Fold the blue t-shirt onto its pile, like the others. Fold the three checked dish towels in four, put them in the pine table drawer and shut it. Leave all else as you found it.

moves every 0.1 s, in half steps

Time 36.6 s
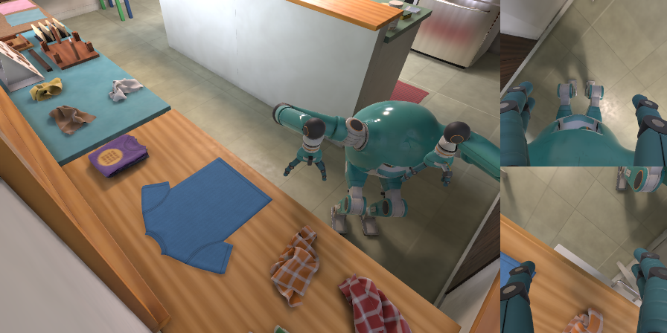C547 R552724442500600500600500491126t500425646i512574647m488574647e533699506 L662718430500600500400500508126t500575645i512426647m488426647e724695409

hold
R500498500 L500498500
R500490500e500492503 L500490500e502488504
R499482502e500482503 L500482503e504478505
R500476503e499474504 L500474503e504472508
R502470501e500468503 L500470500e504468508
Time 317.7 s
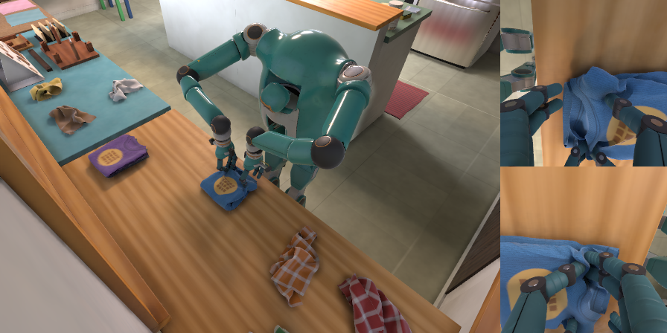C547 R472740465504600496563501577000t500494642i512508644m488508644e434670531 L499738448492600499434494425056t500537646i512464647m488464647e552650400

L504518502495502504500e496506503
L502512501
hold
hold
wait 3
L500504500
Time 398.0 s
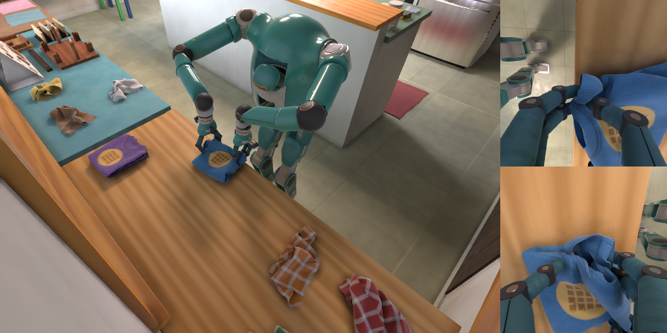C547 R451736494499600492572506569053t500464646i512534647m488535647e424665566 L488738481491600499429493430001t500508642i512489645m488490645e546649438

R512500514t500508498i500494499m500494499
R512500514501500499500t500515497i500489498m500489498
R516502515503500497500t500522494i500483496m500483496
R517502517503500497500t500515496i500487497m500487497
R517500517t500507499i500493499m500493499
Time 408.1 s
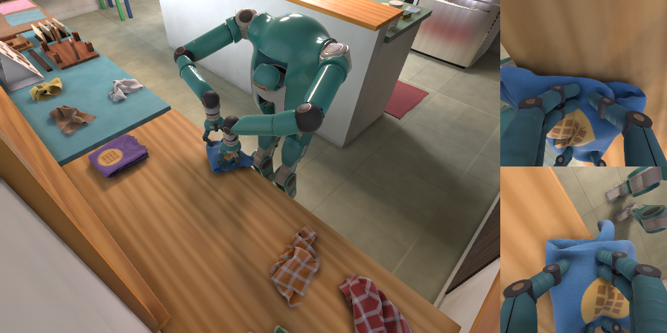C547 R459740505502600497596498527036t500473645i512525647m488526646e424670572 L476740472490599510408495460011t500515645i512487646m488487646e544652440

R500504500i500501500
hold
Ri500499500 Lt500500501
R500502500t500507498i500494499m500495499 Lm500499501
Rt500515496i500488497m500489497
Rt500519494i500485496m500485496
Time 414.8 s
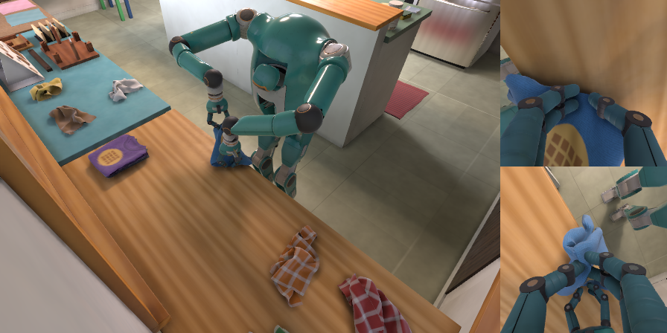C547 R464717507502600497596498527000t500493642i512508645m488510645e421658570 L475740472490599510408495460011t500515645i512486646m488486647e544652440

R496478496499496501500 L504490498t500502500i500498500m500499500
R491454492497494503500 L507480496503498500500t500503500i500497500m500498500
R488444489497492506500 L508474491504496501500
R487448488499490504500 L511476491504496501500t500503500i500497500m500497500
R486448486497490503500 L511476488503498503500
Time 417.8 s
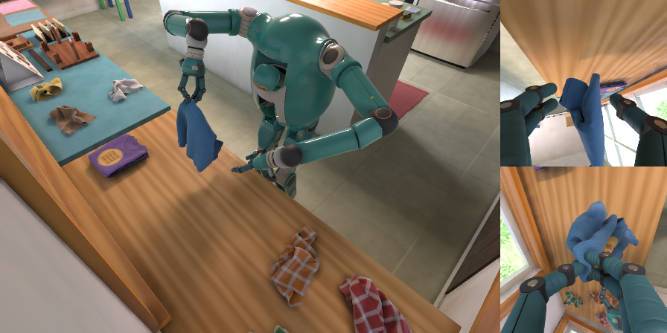C547 R443662480480589459569542559000t500493642i512508644m488509645e422630568 L492709443432561540437477426069t500544646i512457647m488458646e601652435

hold
E500492
E500468
E500435
E500407
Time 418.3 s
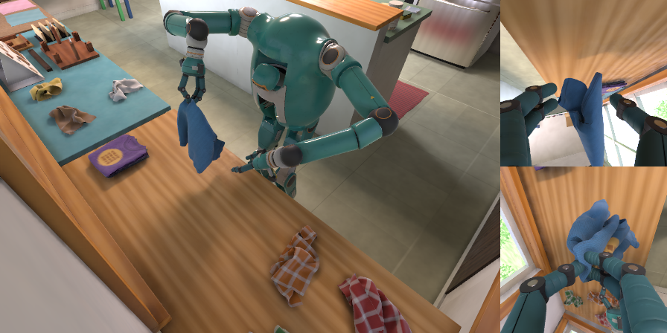C547 R443662480480589459569542559000t500493642i512508644m488509645e422630568 L492709443432561540437477426069t500544646i512457647m488458646e601652435

E500397
E500408
E500437
hold
hold
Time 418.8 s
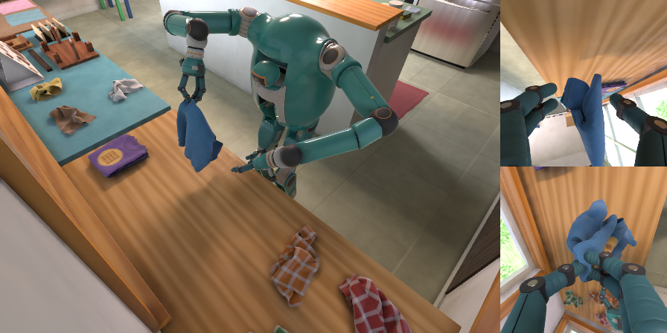C547 R443662480480589459569542559000t500493642i512508644m488509645e422630568 L492709443432561540437477426069t500544646i512457647m488458646e601652435

hold
hold
hold
hold
hold
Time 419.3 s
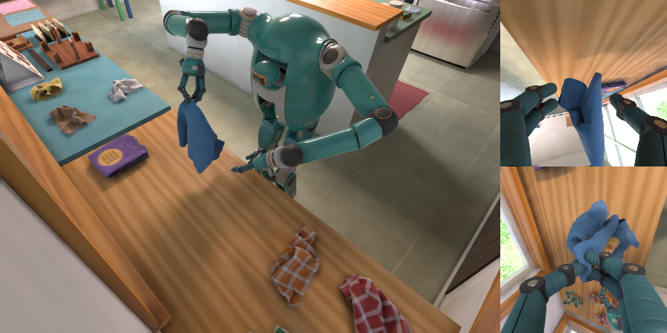C547 R443662480480589459569542559000t500493642i512508644m488509645e422630568 L492709443432561540437477426069t500544646i512457647m488458646e601652435

hold
hold
hold
hold
hold
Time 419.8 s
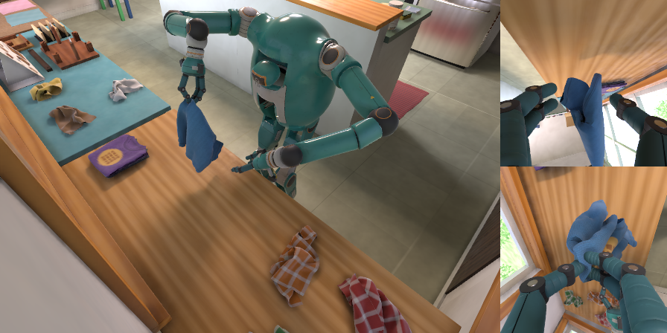C547 R443662480480589459569542559000t500493642i512508644m488509645e422630568 L492709443432561540437477426069t500544646i512457647m488458646e601652435

hold
hold
hold
hold
hold
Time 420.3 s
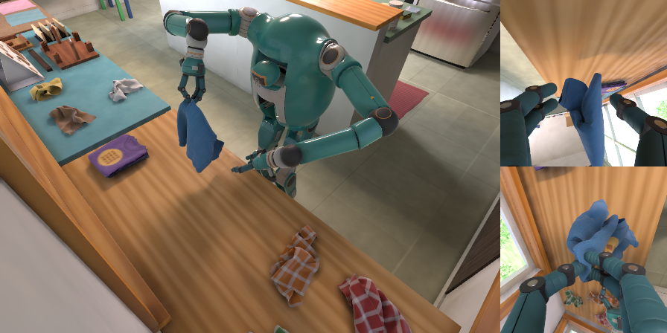C547 R443662480480589459569542559000t500493642i512508644m488509645e422630568 L492709443432561540437477426069t500544646i512457647m488458646e601652435

hold
hold
hold
L477512498504502498500t500499500i500501500m500501500e473508494
L455522495506504497500
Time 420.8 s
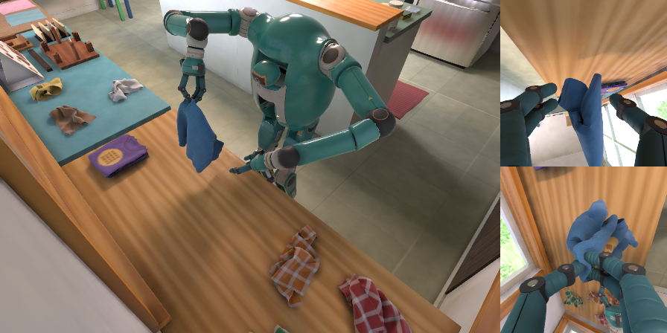C547 R443662480480589459569542559000t500493642i512508644m488510645e422630568 L488711443432561541436479426069t500543646i512457647m488458646e599653434

L445526494506504497500t500494500i500505500m500505500
L446526496507502498500t500497500i500503500m500503500
L449526501507502498500t500491499i500507500m500507500
L451524503506504497500t500499500i500502500m500501500
L452522504506504497500
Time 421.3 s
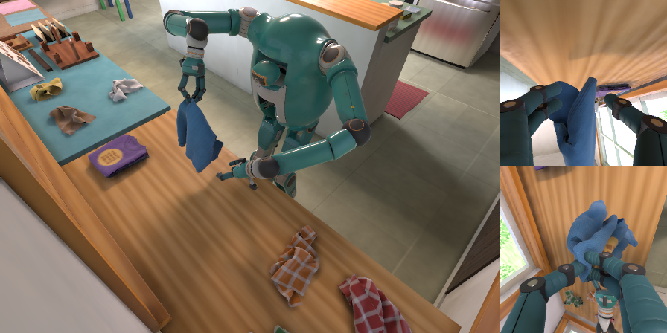C547 R443662480480589459569542559000t500493642i512508644m488510645e422630568 L474718442435559548433485427057t500537645i512463647m488463646e582662433

L453522508507502498500t500502500i500501500m500500501
L456524511507502498500i500501500m500501500
L456524514506504497500i500501500m500501500
L459522516506504497500t500494499i500504499m500504499
L462520519506502497500t500497500i500502500m500503500
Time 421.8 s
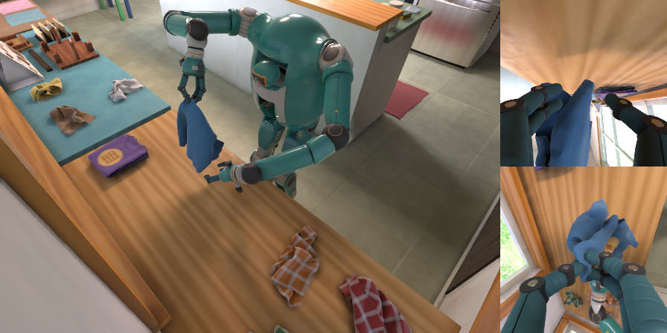C547 R443662480480589459569542559000t500493642i512508644m488510645e422630568 L463724446438557554430491429053t500536645i512465646m488465646e568668436

L464522521504500498500t500492499i500506499m500507499
L464520523t500499500i500501500m500502500
L464520526t500495500i500504500m500503500
L464518529t500501501i500499501m500500501
L464518532i500500501
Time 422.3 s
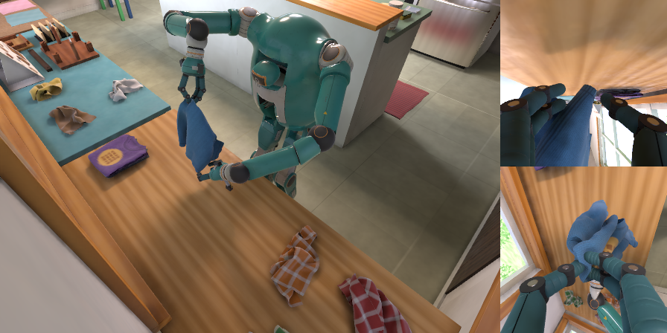C547 R443662480480589459569542559000t500493642i512508644m488510645e422630568 L453729453438557555430493429046t500532645i512468646m488468647e558673439

L468516530
L481510520
hold
hold
hold
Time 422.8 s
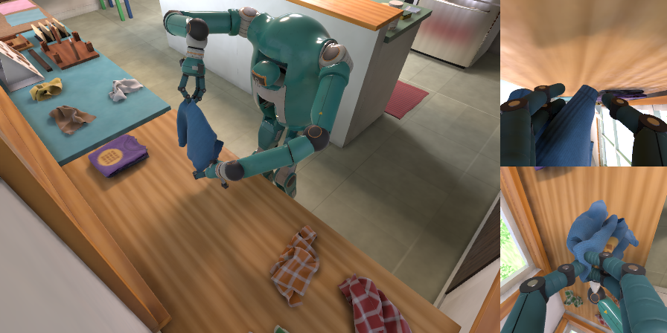C547 R443662480480589459569542559000t500493642i512508644m488510645e422630568 L449731456438557554430493429048t500533646i512468647m488468647e554674441

hold
hold
hold
hold
hold
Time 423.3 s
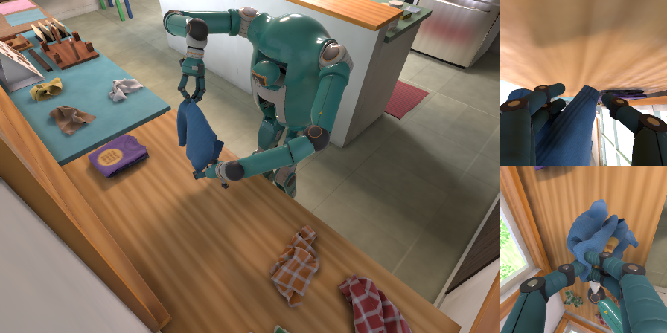C547 R443662480480589459569542559000t500493642i512508644m488510645e422630568 L449731456438557554430493429048t500533646i512468647m488468647e554674441

hold
hold
hold
hold
hold
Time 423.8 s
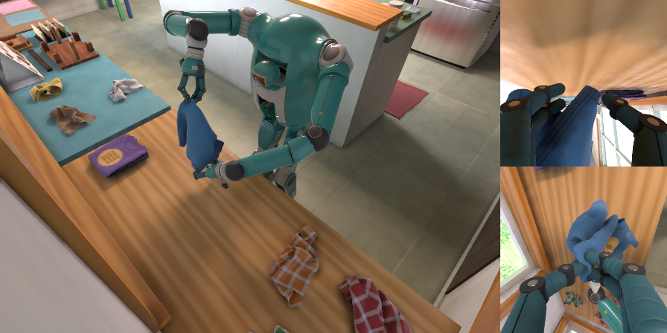C547 R443662480480589459569542559000t500493642i512508644m488510645e422630568 L449731456438557554430493429048t500533646i512468647m488468647e554674441

hold
hold
hold
hold
hold
L487504507
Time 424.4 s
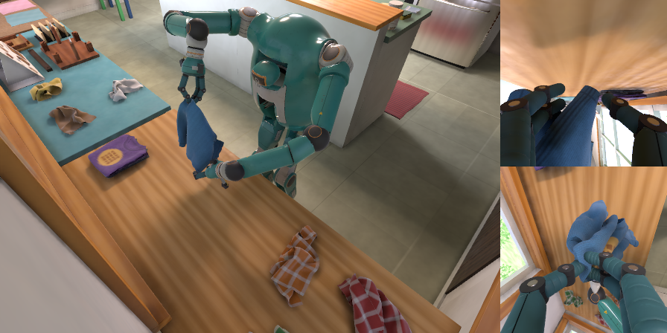C547 R443662480480589459569542559000t500493642i512508644m488510645e422630568 L449731456438557554430493429048t500533646i512468647m488468647e554674441

L478506515
L475506518
L478506517
L483504512499500499500
L489502509
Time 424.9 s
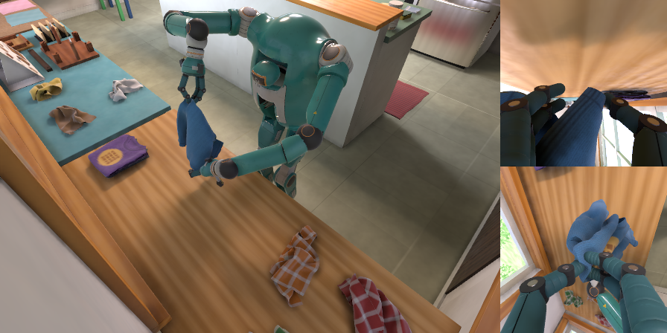C547 R443662480480589459569542559000t500493642i512508644m488510645e422630568 L444733460438557555430493429048t500533646i512468647m488468647e548676444

L494500503500500500500
L499502501
hold
Lt500497500i500504500m500503500
Lt500489497i500509498m500509498
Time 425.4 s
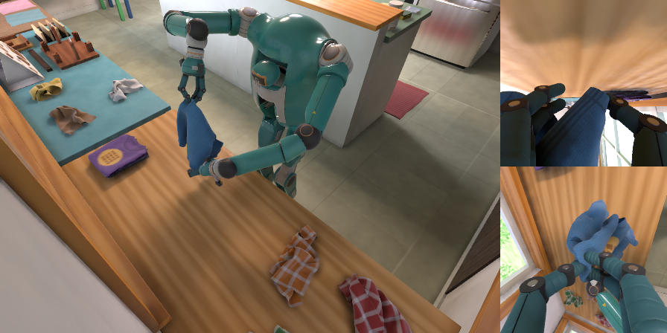C547 R443662480480589459569542559000t500493642i512508644m488510645e422630568 L443733461439557554430493429046t500532646i512468647m488469647e547676444

Lt500477493i500518495m500518495
Lt500474491i500521494m500521494
Lt500483494i500514496m500515496
Lt500495500i500506500m500506500
Lt500503504i500500502m500501502
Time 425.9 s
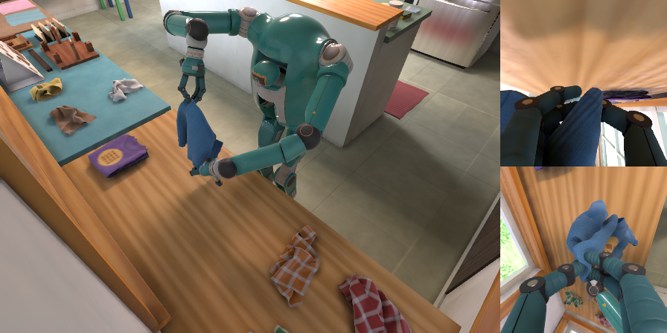C547 R443662480480589459569542559000t500493642i512508644m488510645e422630568 L443733461439557554430493429000t500506638i512490642m488490642e547676444

Lt500506505i500497503m500497503
Lt500511505i500493503m500492503
Lt500513504i500490503m500490503
Lt500511503m500491502
hold
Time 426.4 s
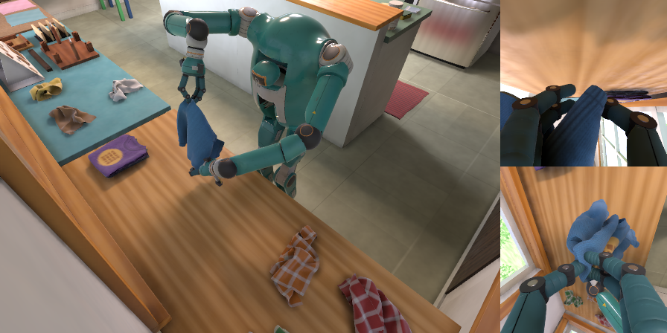C547 R443662480480589459569542559000t500493642i512508644m488510645e422630568 L443733461439557554430493429022t500520645i512481646m488481646e547676444

Lt500501500i500499500m500499500
Lt500491497i500507498m500507498
Lt500497500i500503500m500503500
Lt500492497i500506498m500506498
Lt500483493i500513495m500513495
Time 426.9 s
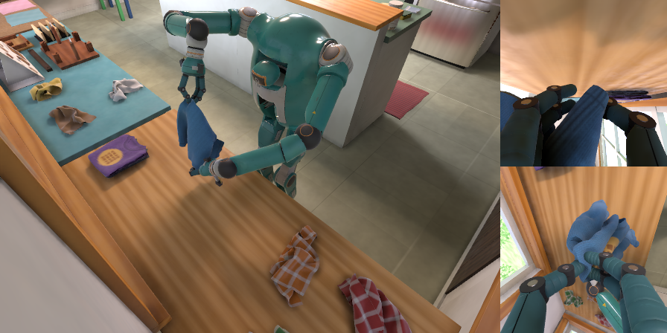C547 R443662480480589459569542559000t500493642i512508644m488510645e422630568 L443733461439557554430493429016t500517644i512483646m488483646e547676444

Lt500474486i500521491m500521491
Lt500479489
Lt500488494i500512496m500512496
Li500511496m500511496
Lt500489495i500512496m500512496
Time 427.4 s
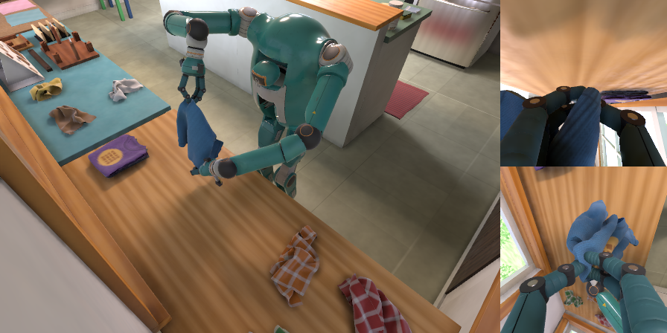C547 R443662480480589459569542559000t500493642i512508644m488510645e422630568 L443733461439557554430493429000t500500638i512496642m488497642e547676444

Lt500488494i500512495m500512495
Lt500487493i500513494m500512494
Lt500486492m500513493
Lt500486492i500514494
Lt500486492m500514494
Li500514493
Lt500485491i500515492m500515493
Lm500515492
Lt500484490
Li500515492m500515492
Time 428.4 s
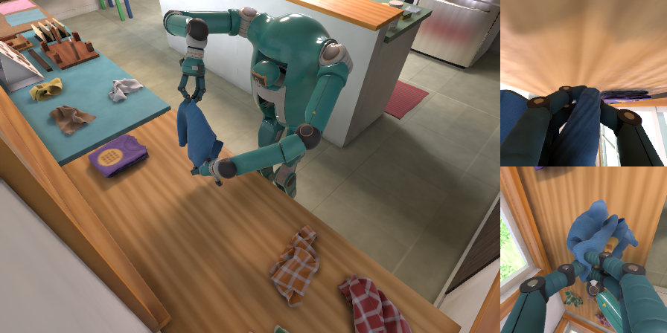C547 R443662480480589459569542559000t500493642i512508644m488510645e422630568 L443733461439557554430493429000t500499640i512498643m488498643e547676444

R499500501 L503498497499502501500
R497506503497498497500 L515482487490506504500
R496512504497498494500 L528464477479512508500t500484490
R494514506496498493500 L533454471473516510500m500515492
R494512506494498494500 L533456474473516510500
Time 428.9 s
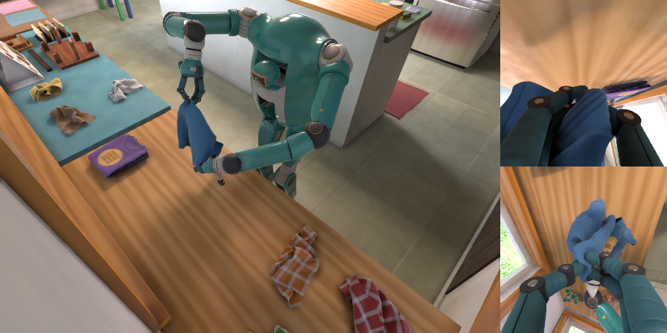C547 R442664481484589456569541559000t500493642i512508644m488510645e420632570 L449725456440562551425478438000t500499640i512498643m488498643e553670440

R494514506494498494500 L532458475475516509500i500516492m500516492
R494514506494498494500 L531456477475516509500
R494514506496498493500 L528456480475516509500t500484489
R494512506497498494500 L522456483475516509500t500483489i500516491m500516491
R494512506496498496500 L521458487475516509500
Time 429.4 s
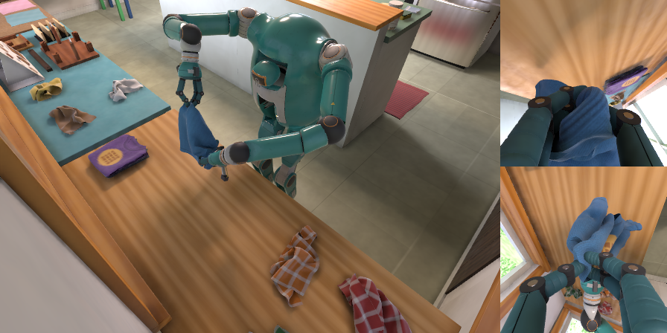C547 R440668482490587453570540559000t500493642i512508644m488510645e418636575 L456714450441568543420458457000t500499640i512498644m488499644e562660435

R494512506494498494500 L517456491476516510500
R496512504494498494500 L514456494475516509500
R496514504497498494500 L511456497473518508500
R497514503497498494500 L510454498475520506500
R497514503496500496500 L510454498475520506500
